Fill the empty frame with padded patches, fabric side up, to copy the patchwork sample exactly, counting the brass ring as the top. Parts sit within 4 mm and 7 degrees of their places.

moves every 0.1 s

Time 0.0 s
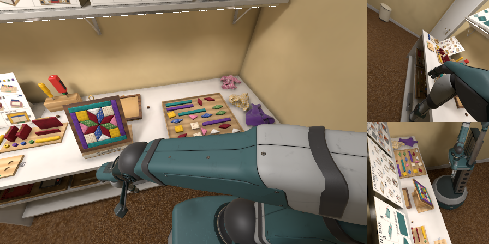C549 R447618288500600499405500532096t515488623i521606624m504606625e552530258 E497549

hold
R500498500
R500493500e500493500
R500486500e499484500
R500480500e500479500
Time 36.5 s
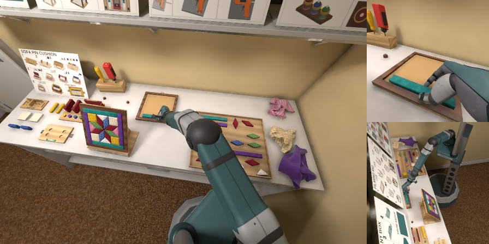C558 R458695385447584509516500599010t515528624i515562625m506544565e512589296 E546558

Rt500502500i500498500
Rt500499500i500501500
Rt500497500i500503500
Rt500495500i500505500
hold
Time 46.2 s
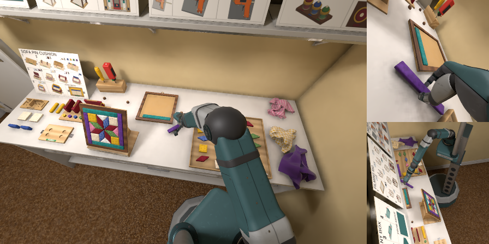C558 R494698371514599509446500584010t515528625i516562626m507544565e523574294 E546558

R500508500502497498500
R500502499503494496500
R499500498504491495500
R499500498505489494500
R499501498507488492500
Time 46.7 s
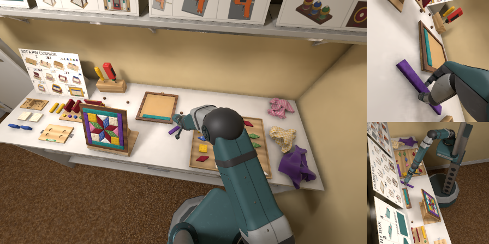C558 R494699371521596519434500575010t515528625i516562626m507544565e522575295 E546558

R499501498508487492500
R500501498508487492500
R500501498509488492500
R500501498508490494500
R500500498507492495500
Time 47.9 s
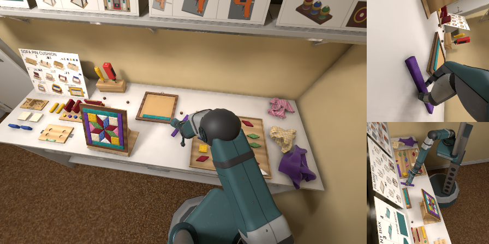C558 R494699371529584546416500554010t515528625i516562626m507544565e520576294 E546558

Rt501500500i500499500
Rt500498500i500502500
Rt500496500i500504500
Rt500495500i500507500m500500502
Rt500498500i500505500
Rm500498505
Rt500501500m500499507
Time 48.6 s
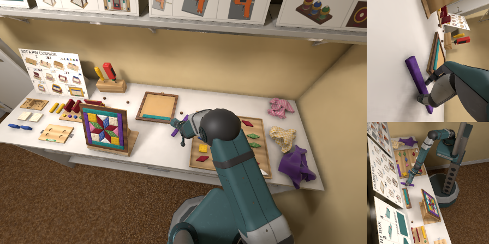C558 R494699371529584546416500554018t515524625i516569626m507544568e520576294 E546558

hold
Ri500499500
Rm500501502
hold
hold
R500494500
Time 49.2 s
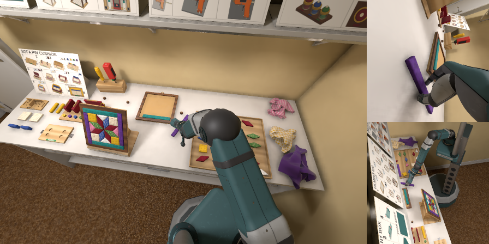C558 R494699371529584546416500554017t516524625i516569626m507544574e520576294 E546558

R500487500t499498500i499502500
R498481499
R495478497500499500500
R484481492499498500500t500499500
R473487489498496501500
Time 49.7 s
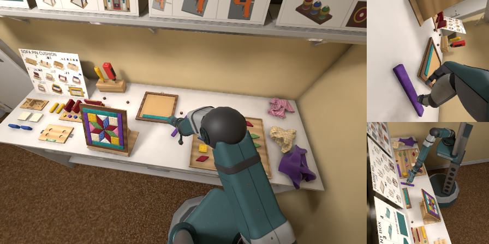C558 R488689369527584546414500551020t515522625i515571626m507544574e520569290 E546558

R469494487498496501500
R470499487498496501500
R472503488498496501500
R477506490498497501500
R485510493
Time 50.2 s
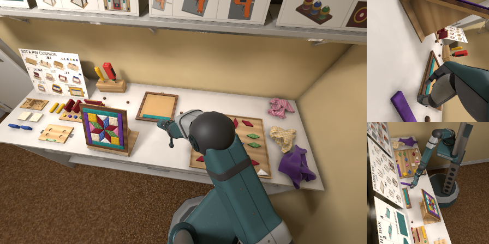C558 R474690363523586545411500546020t515522625i515571626m507544574e514569287 E546558

R491512496
R496508498
R499502499500500500500
hold
hold
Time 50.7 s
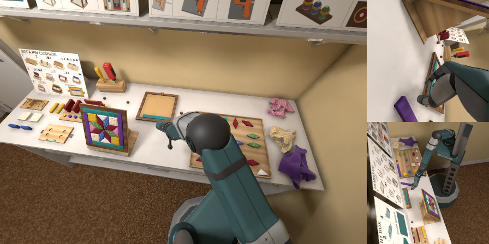C558 R473693362523587544411500545020t515522625i515571626m507544574e512571288 E546558

R500507499
R500513499
R500514500
R501512499
R505506496
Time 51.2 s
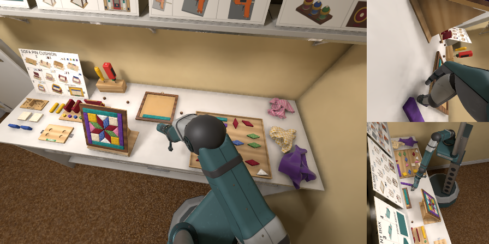C558 R473699362523587544411500545020t515522625i515571626m507544574e511575289 E546558

R510502493500501500500
R515500490
R519500487500502500500
R522500487500503500500
R523500489500503500500
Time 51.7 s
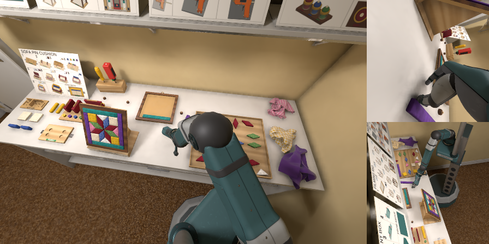C558 R482699356524587544413500548020t515522625i515571626m507544574e513572289 E546558

R523500491500503500500
R521499493500503500500
R516500495
R512500497500502500500
R507500499
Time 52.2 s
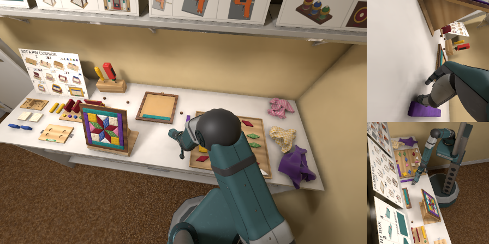C558 R491699352526587543415499552020t515522625i515571626m507544574e517569289 E546558

hold
hold
hold
R501493500
R501485500
R503479503500500499500
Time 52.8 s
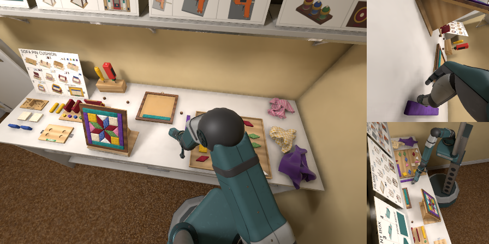C558 R491696353526587543415499552020t515522625i515571626m507544574e518567288 E546558

R507477508501500499500
R515484517503501498500
R522492524504502497500
R523499525504502497500
R520504522504502498500
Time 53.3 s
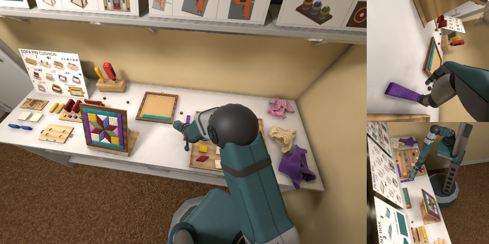C558 R500689362530583546416500554020t515522625i515571626m507544574e524564288 E546558

R514509515503501498500
R508511509502500499500
R505509503
R502503501501500500500
hold
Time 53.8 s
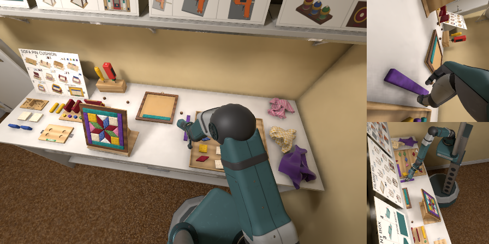C558 R504693366532581549417500555020t515522625i515571626m507544574e525568292 E546558

hold
R500506500
R500512500
R500514500
R501513499
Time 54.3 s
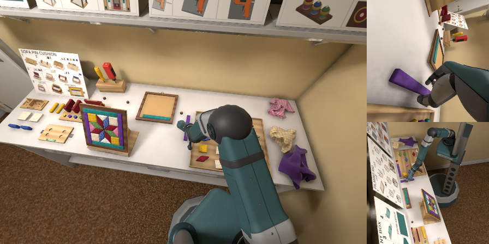C558 R504697366532581549417500555020t515522625i515571626m507544574e525572294 E546558

R500507500
R500502500
hold
Rt500507500i500493500
hold
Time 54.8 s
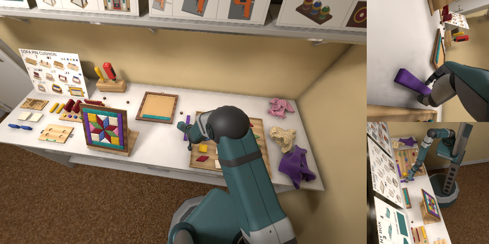C558 R504699367532581549417500555015t515525625i515567626m507544574e524573294 E546558

Rt500506500i500493500
Rt500502499i500496499
Rt501506498i502492498m500499498
Rt501508498i502492498m500500497
Ri501492498m500500497
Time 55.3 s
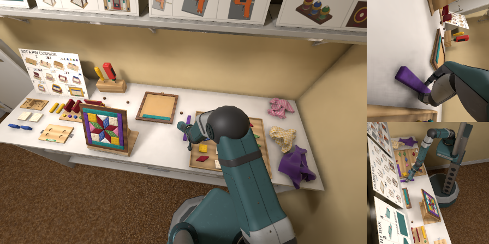C558 R504699367532581549417500555012t515527624i516565626m507544572e524573294 E546558

Rm500500497
Rm500500497
Rm500500497
hold
R500498500m500500497
R500493500
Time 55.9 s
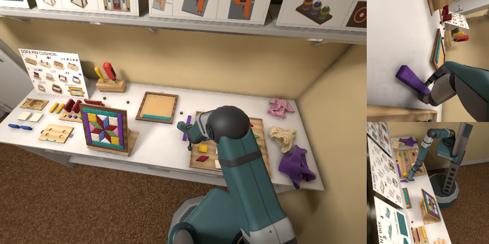C558 R504699367532581549417500555012t516527624i515565626m507544568e524573294 E546558

R500486500m500500497
R500479501
R498474504
R491476514500499500500
R483480526
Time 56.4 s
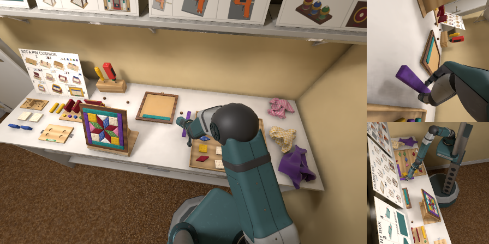C558 R502688370532581549416500555012t516527624i515565626m507544565e525566291 E546558

R477488536500498500500
R474494540500498500500
R472497540500498500500
R472499540500498500500
R474501537
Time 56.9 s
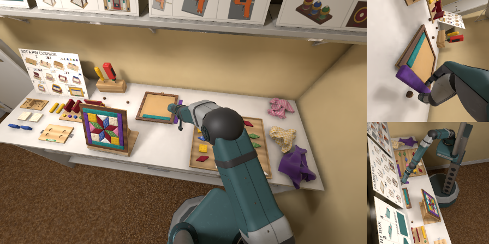C558 R489685391531581550414501552012t516527624i515565626m507544565e521576295 E546558

R477503534501499500500
R479505529501499500500
R482507524501499500500
R486510518
R490513512
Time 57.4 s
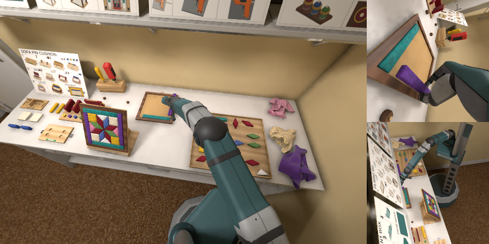C558 R479688406530581550413501550012t516527624i515565626m507544565e518594300 E546558

R495513505
R498511501
R499506500501500500500
hold
hold
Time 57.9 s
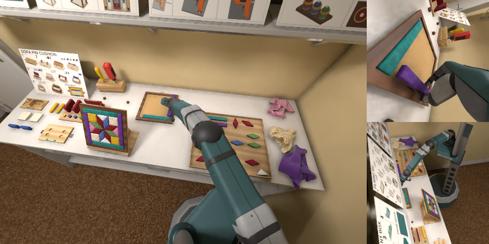C558 R478692408529581551413500550012t516527624i515565626m507544565e517600300 E546558

hold
R500502499
R501505499501499500500t499507499
R501506499501499499500
R500504500
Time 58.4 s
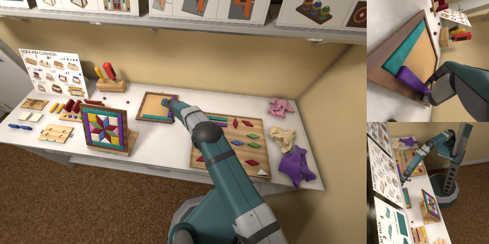C558 R478694407529580552413500549012t515527625i515565626m507544565e517601301 E546558

R500502500
hold
hold
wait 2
R500499500499501501500
R500499500498502502500
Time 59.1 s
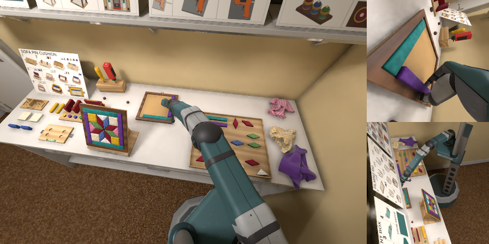C558 R478695407529581551413500550012t515527625i515565626m507544565e517601301 E546558

R500500500498502501500
R500500500
hold
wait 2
Rt500506499i501494499
Rt500502500i500498500
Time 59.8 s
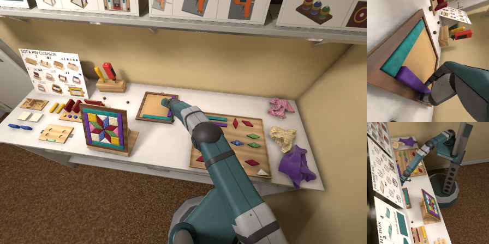C558 R478695407529582549414500551012t515528625i515565626m507544565e517602301 E546558

Rt500499500i500501500
Rt500497500i500503500
Rt500495500i500505500
Ri500505499m500499504
Rt500498499i500502499m500499505
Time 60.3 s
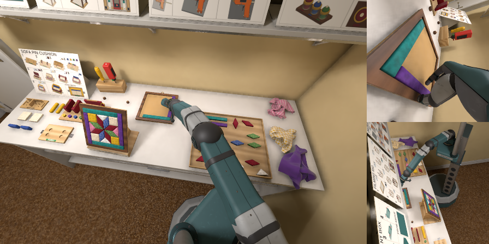C558 R478695407529582549414500551019t515523625i515570626m507544566e517602301 E546558

Rt500500499m499500506
Rm499500505
Rm500501503
Rm500500502
Rm500500502
hold
R500498500t500493500i500506500
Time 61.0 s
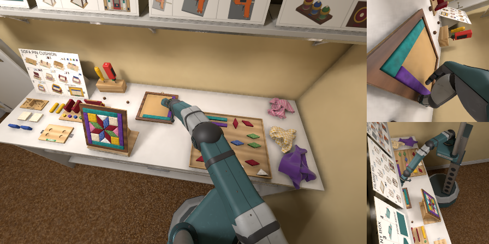C558 R478695407529582549414500551019t515523624i515571625m506543574e517602301 E546558

R501492500t500487500i500513500
R503486499
R510481496500501500500
R519479494499503501500
R530483491499505501500
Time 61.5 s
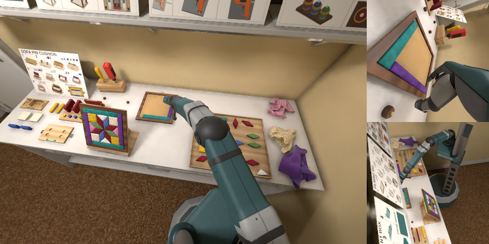C558 R483686406530582548416499554038t515510624i515584625m506543574e519592300 E546558

R540489489499506500500
R547494487499507500500
R550497486499507500500
R552499486498508500500
R552500486498508501500
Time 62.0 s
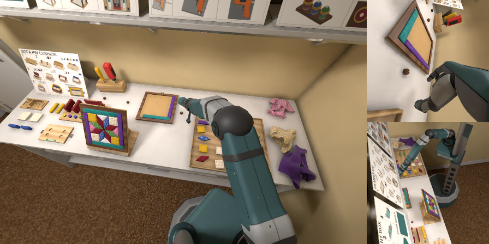C558 R509684398535583542423500564039t515510624i515584625m506543574e529578298 E546558

R553500486499509501500
R553500486499509501500
R552500486499509500500
R552500486498509500500
R553500486499509500500
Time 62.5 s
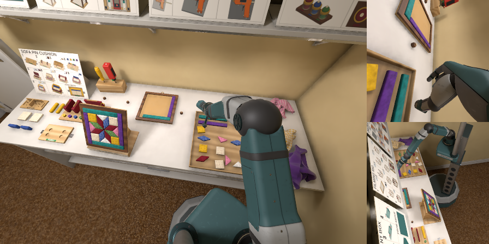C558 R537684389540585535435500576039t515510624i515584625m506543574e541569296 E546558

R553500486499509501500
R552500486499510501500
R552500486499510501500
R552500486499510501500
R551500486499510501500
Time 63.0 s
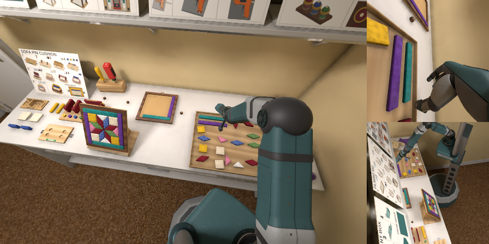C558 R561684382544586527449499586039t515510624i515584625m506543574e553565294 E546558

R548502487499509500500
R543505488499508500500
R536509490499507500500
R528512493500506500500
R519515495500504500500
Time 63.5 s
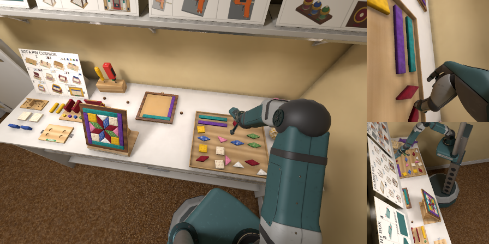C558 R583689375546587519462500593039t515510624i515584625m506543574e563566293 E546558

R511515497500502500500
R505509498
hold
hold
hold
